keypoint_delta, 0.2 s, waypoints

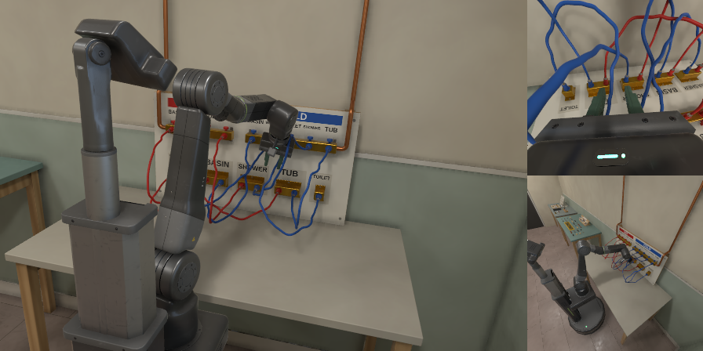R 61 434 1340, -8 86 50, -98 -16 12, 35. Base. Camera 1531, 2 34 94, 100 -6 0

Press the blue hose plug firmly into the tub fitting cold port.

R500496498466500507468486500 B500500500
